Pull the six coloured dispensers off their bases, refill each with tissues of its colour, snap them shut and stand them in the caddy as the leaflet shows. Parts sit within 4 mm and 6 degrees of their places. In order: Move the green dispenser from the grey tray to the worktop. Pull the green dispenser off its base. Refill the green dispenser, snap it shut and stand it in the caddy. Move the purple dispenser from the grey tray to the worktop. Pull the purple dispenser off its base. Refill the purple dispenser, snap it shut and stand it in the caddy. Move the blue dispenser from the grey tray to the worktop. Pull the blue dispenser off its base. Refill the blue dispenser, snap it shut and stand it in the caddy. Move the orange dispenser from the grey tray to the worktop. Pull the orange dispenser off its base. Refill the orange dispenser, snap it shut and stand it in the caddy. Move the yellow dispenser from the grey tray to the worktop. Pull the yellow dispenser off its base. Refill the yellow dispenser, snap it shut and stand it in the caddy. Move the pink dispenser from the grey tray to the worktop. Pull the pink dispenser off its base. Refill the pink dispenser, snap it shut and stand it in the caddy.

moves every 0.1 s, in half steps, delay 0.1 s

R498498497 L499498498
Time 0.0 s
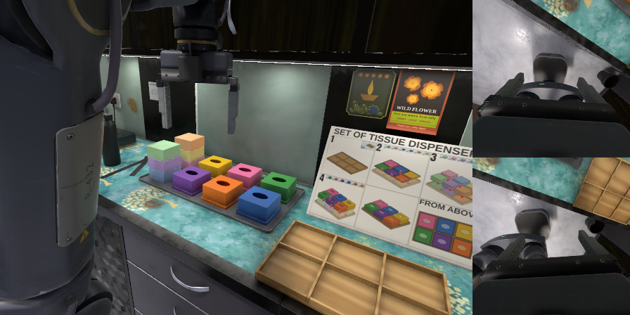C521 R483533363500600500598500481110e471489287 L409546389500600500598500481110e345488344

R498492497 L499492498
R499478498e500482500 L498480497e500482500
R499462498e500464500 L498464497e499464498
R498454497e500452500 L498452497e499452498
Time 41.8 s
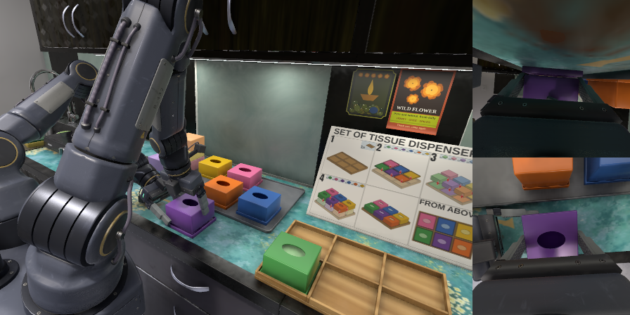C521 R470604412517596524583499444100e472484355 L464613415574546451556500583103e379521460

R498488499
hold
hold
hold
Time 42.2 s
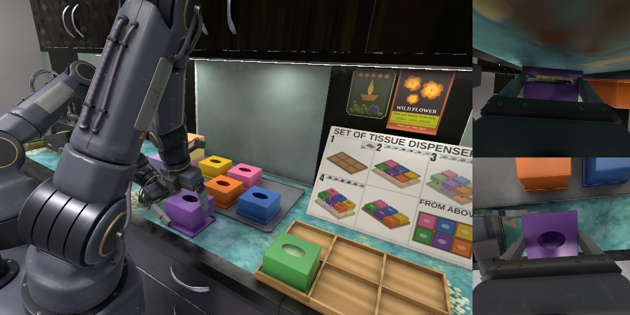C521 R470601412517596524583499444100e472483352 L464613415574546451556500583103e379521461

hold
R500498500
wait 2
R515478490 L485486508
R534458475 L469466520503502504507
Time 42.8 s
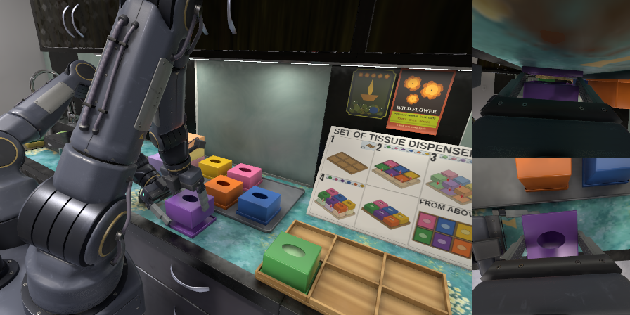C521 R470601412517596524583499445100e473483352 L464613415574546451556500583103e379521461

R563460455 L459454535514512503500
R584478441 L454458548528524506500
R598490432 L453462561539534507500
R595494433 L454466564543538509500
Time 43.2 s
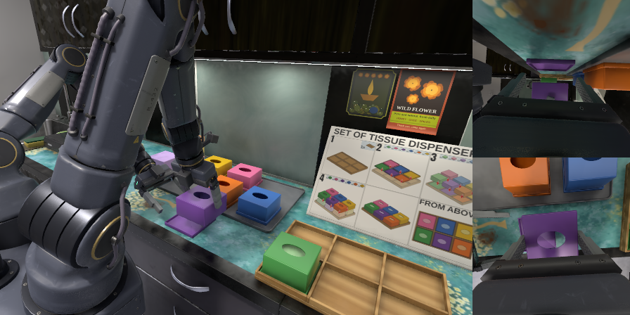C521 R482595405517595525583500445100e475481337 L456605422569553450562493578103e375508453

R591492437 L454466573547540510500
R586492442 L452464581549542510500
R566492454 L453464584547542510500
R548494467 L454466584547542510500
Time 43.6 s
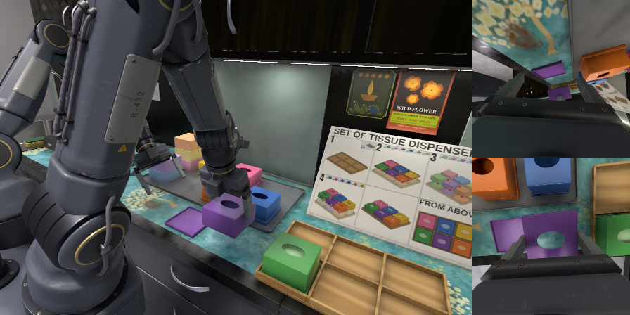C521 R500594392516596525583500444100e475481326 L447598436551572454581477554110e374495441

R523496483 L457468584547542510500
L462472584549542510500
L467476582549542510500
L472480581549544510500
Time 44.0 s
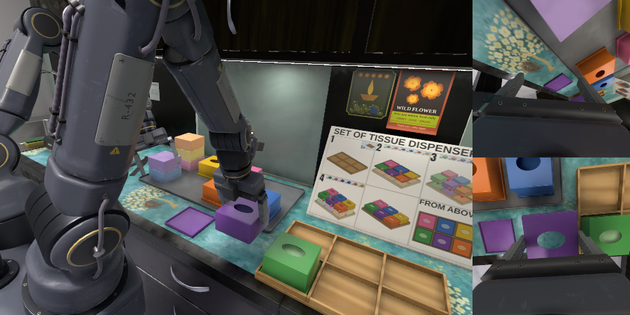C521 R507593388517596524583500444100e475481323 L438592454535588468594470519110e372489434

L479482577547542510500
L485486574547540510500
L489490571547540510500
L492494569547542510500
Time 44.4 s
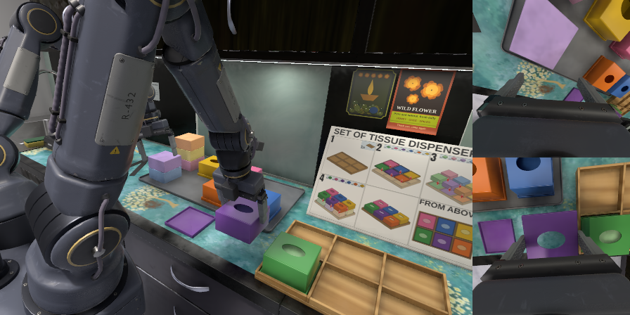C521 R507593388517596524583499444100e475481323 L434588470522597491596477482110e373487431

L496498562545540509500
L500500555541536508500
R499498497 L503500540531526505500
L502500526520518504500
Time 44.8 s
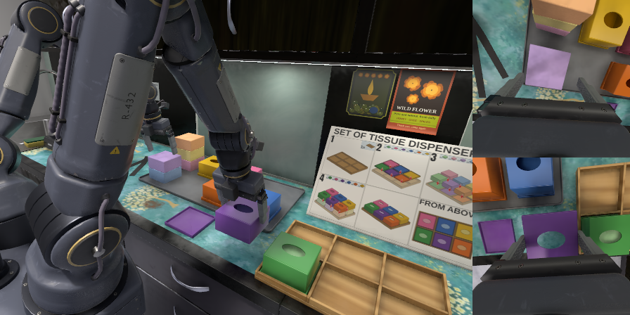C521 R507593388517596524583499444100e475481323 L433588483517597516587493451110e376487429

L501500512511510501500
hold
hold
hold
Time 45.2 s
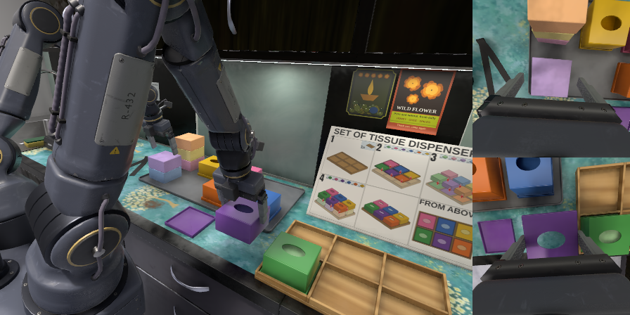C521 R507593388517595524583500444100e475481323 L434588486517596524582500443110e377487429

L500524504502502501500
L500546509502506501500
L499558506500506500500
L499546502
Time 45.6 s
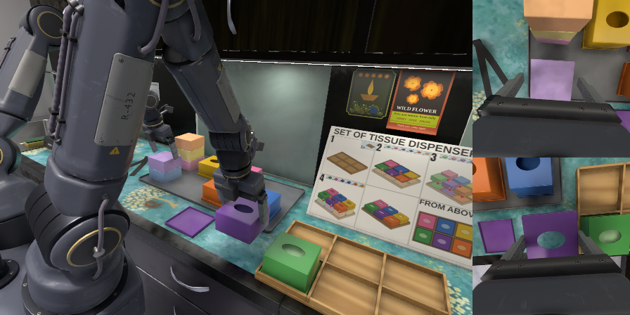C521 R507593388517595524583500444100e475481323 L434594488517596524581501441110e379489431

L499526497
L499508497
hold
L498498499500500500475
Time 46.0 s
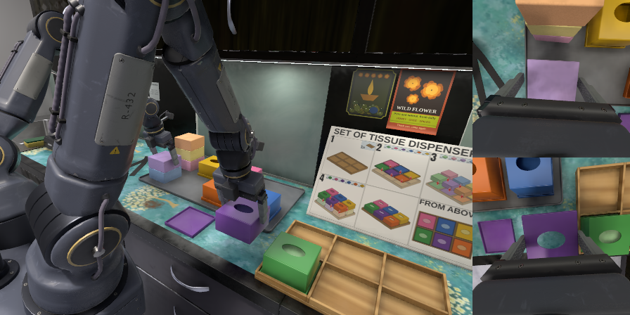C521 R507593388517595524583499444100e475481323 L434599488517596524581500441110e381491433

hold
hold
hold
hold
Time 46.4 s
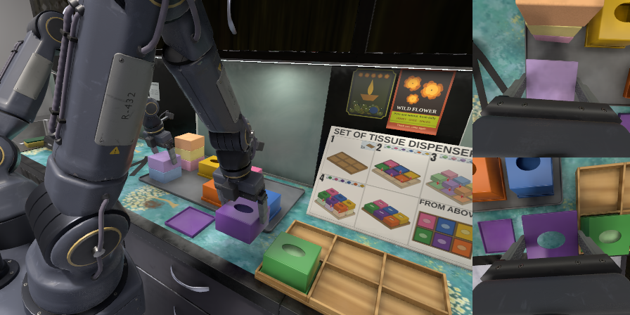C521 R507593388517595524583499444100e475481323 L434599488517596524581500441090e381491433

hold
hold
hold
L500484484
